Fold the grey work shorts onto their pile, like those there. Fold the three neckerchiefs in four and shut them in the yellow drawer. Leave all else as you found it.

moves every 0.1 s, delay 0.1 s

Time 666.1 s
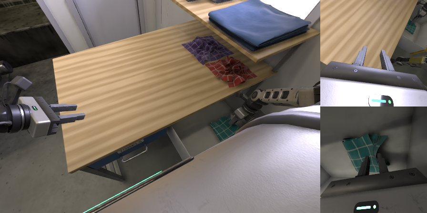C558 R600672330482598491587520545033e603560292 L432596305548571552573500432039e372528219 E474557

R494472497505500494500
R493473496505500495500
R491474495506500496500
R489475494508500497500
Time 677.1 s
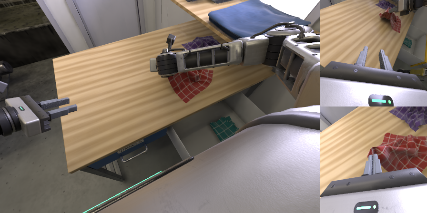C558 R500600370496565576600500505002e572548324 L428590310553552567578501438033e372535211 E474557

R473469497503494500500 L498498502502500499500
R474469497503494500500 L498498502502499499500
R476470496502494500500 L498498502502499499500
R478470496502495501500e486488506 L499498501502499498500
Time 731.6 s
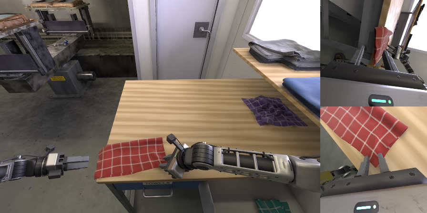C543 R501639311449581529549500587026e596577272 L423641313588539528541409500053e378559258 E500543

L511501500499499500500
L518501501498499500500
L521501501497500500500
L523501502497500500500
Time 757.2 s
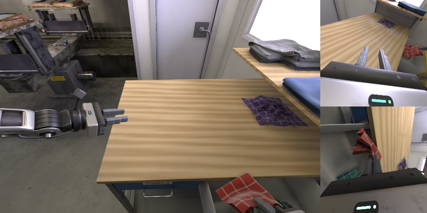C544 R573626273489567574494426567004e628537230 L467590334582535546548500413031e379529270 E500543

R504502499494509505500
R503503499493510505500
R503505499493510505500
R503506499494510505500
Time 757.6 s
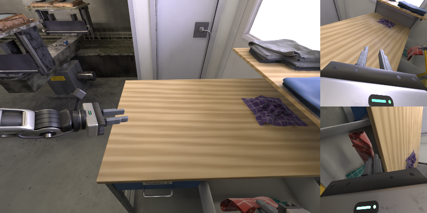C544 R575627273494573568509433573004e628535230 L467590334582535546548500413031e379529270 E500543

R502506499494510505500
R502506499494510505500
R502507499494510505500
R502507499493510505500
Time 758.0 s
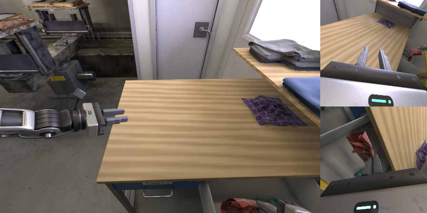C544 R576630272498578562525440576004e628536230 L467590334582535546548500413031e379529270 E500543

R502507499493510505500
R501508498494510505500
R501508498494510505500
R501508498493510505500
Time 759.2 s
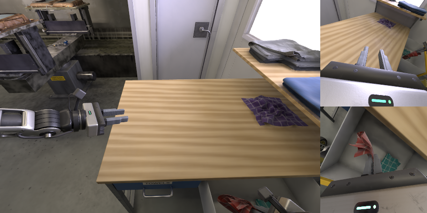C544 R577640270501593538569472567004e627541232 L467590334582535546548500413031e379529270 E500543

R497506499495511503500
R497507499495511504500
R496507499495511504500
R495506499495512503500
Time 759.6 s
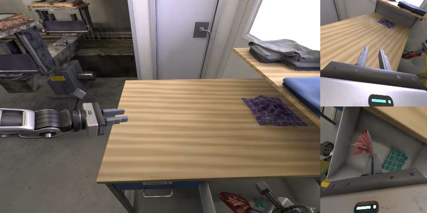C544 R576643270502595530580480556004e627544233 L467590334582535546548500413031e379529270 E500543

R495506499495512503500
R494506499495511504500
R494506500495511504500
R493507500495511503500
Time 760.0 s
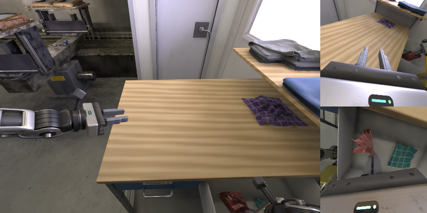C544 R573645270501597523590489543004e626548234 L467590334582535546548500413031e379529270 E500543

R492507499495512503500
R491506499495512504500e496509508
R491506500495511504500
R490506500495511503500
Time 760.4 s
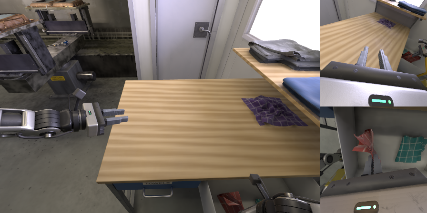C543 R570648270500599516596496527004e625552237 L467590334582535546548500413031e379529270 E500543

R490507500495512503500
R490507500496511504500
R491506500496510503500
R492505500496509503500
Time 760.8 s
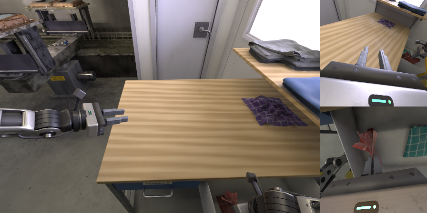C544 R566651269497600509599502511004e623557239 L467590334582535546549500413031e379529270 E500543

R493503500497507502500
R495502500498505501500
hold
hold
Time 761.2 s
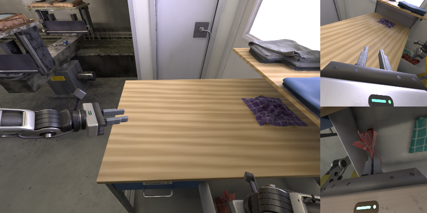C544 R563653270495600505600505502004e622560240 L467590334582535546548500413031e379529270 E500543

hold
hold
hold
hold
hold
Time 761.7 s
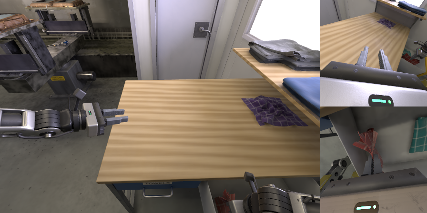C544 R563653270495600505600505502004e622560240 L467590334582535546548500413031e379529270 E500543

hold
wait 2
R497503500499500502500
R493507500498500503500
R490510500498500504500
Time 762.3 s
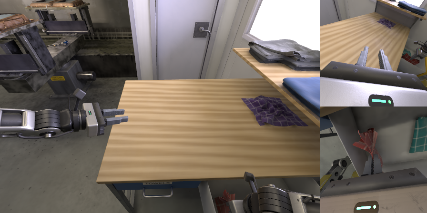C544 R563653269494600505600506502004e622560240 L467590334582535546548500413031e379529270 E500543

R490513500497500505500
R493515499497499507500
R499515500498499509500
R507514499498500510500
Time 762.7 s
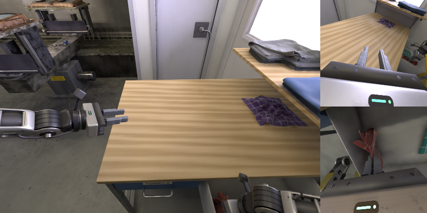C544 R559658270487599501599513502004e620563242 L467590334582535546548500413031e379529270 E500543

R514514500499500510500
R518513501500500510500
R519513501500500510500
R518513501500500509500
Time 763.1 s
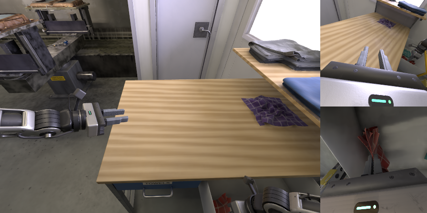C544 R564664269472596499596528502004e621561240 L467590334582535546548500413031e379529270 E500543

R516514501500500507500
R515515500500500506500
R515515500500500506500
R515515500500500507500
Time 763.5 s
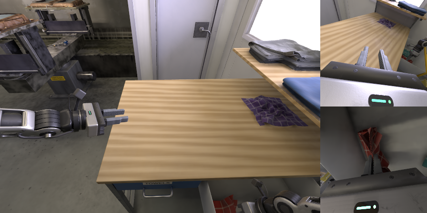C544 R571670270461592499592539502004e621560240 L467590334582535546548500413031e379529270 E500543

R515515501500500507500
R514515501500500506500
R514515501500500506500
R514515500500499506500
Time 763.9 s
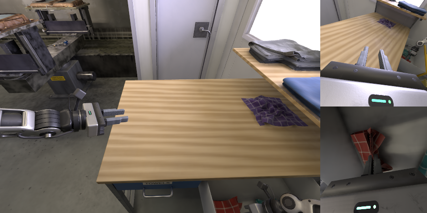C544 R578677270453588499588547501004e619565239 L467590334582535546548500413031e379529270 E500543

R515515500500499506500
R516514501500500505500
R516514501500500505500
R517511500500500504500
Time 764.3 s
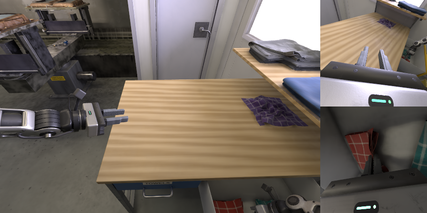C544 R584683270445584499584555501004e615573237 L467590334582535546548500413031e379529270 E500543

R519508500500500504500
R519505500
R518503500500500501500
R515503500
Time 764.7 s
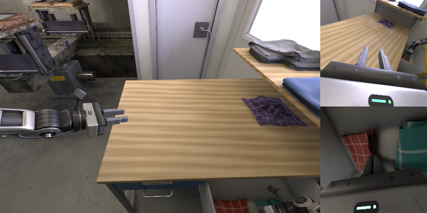C543 R591686270440580499580560501004e610580239 L467590334582535546548500413031e379529270 E500543

R511503501
hold
hold
R501503499
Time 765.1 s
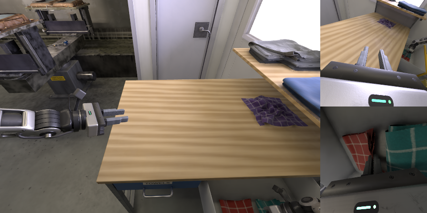C543 R596686270439579499579561502004e609581240 L467590334582535546548500413031e379529270 E500543

hold
R501503499500500499510
R501503499500500499505
R502503499500500498507
hold
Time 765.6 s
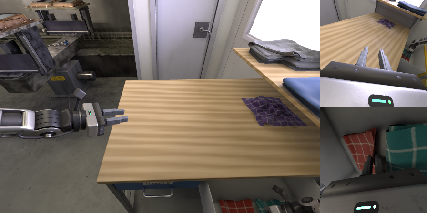C543 R596686270439579500579561501006e609581240 L467590334582535546548500413031e379529270 E500543

hold
hold
R503504500500500498509
hold
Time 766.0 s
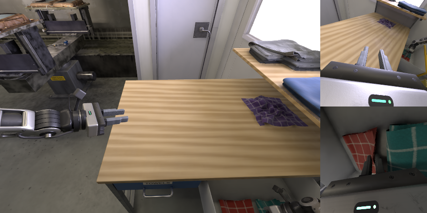C543 R595686270438579499579562501015e609581240 L467590334582535546548500413031e379529270 E500543

hold
hold
R505505500
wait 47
R513504500
R521500500500500495508
R528491500500500491500e516480498
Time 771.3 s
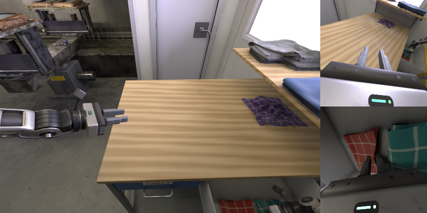C543 R596686270438578499578562501016e609581240 L467590334582535546548500413031e379529270 E500543

R526481500501499488506
R514472501502500488500
R507468500502501487500
R503468500503501486500
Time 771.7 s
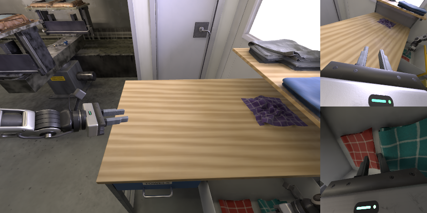C544 R605679270450586500586550502027e618569237 L467590334582535546548500413031e379529270 E500543

R501470501504501485503
R499472500505501486500
R497474500505501487500
R495476500504501488500
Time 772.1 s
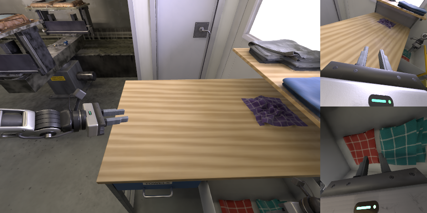C544 R606666270470595506595530503030e626549234 L467591334582535546548500413031e379529270 E500543

R493478500503501490500
R492479499503501490500
R492482499503501490503
R492484500503501491500
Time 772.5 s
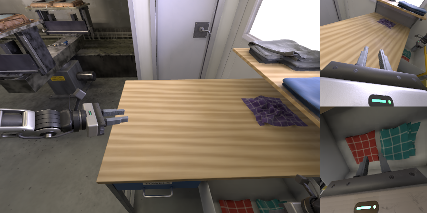C544 R603656270486598511599514503030e627539232 L467591334582535546548500413031e379529270 E500543

R494490500502501494500
R498496501501501498500
R500500500
hold
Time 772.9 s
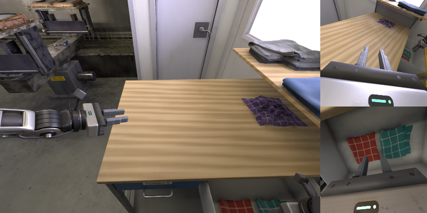C544 R601651270495599514600505502033e628536231 L467591334582535546548500413031e379529270 E500543

hold
hold
R499495501502501499500
R498488502505503499500
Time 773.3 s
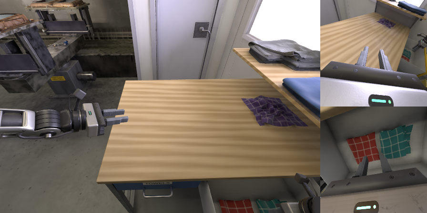C544 R601651270495599514600505501033e628536231 L467591334582535546548500413031e379529270 E500543

R497480504507504498500
R496474507510505498500
R497470512513507497500
R498470516514508497500
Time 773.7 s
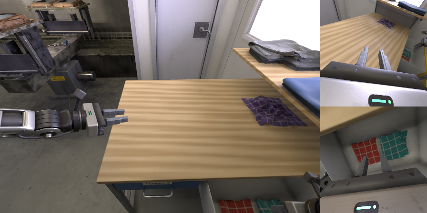C544 R599641272499596527600502495033e628529230 L467591334582535546548500413031e379529270 E500543

R499475519514509497500
R500481520513510497500
R503486524511512497500
R505489529509514497500
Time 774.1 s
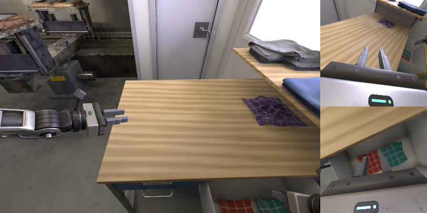C544 R599631280509589544598499482033e627525227 L467591334582535546548500413031e379529270 E500543

R507491535508515497500
R509491540508515497500
R511492543508515497500
R512494545508515496500
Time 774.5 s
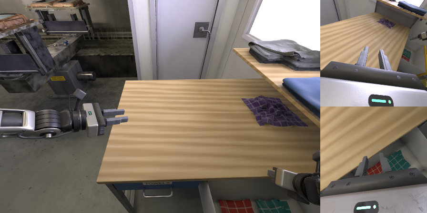C544 R603627296523583551592499461033e628531230 L467591334582535546548500413031e379529270 E500543

R512495546508514496500
R512496546507514497500
R513498544505513498500
R514499542503511499500e491522525
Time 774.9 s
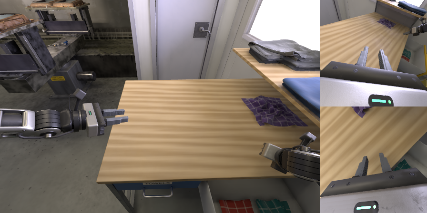C544 R608626315538576553581500442033e626544238 L467591334582535546549500413031e379529270 E500543

R516500542502510499500
R518501543501510499500
R519503543500510500500
R521503544500509500500
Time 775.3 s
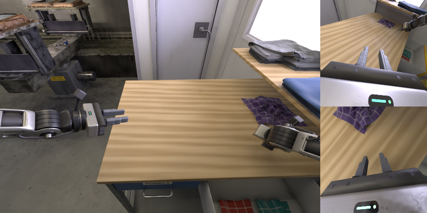C544 R616626334547574548571500430033e622553249 L467591334582535546549500413031e379529270 E500543

R520504540500508500500
R518505535500507500500
R514504527500505500500
R510502519501504500500
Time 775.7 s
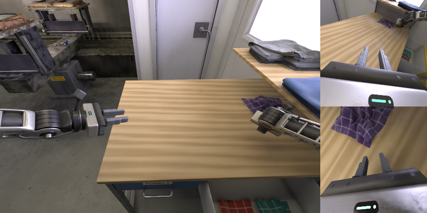C544 R624628350552575541562500422033e615561261 L467591334582535546549500413031e379529270 E500543

R506501509
hold
hold
hold
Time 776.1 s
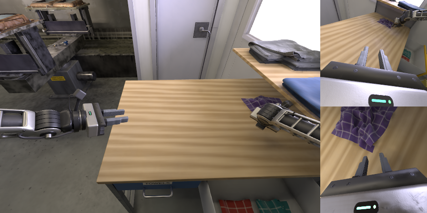C544 R626628353553574541560500420033e611562265 L467591334582535546549500413031e379529270 E500543

R504503505500499500500
R508505510500497499497
R512509515500496499500e493501510
R514514518501495499500
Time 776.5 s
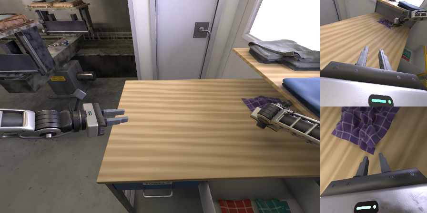C544 R628630356553574542563500422030e611563266 L467591334582535546548500413031e379529270 E500543

R515516519501495499500
R513518516501495500500
R510516511
R507513507500498500500
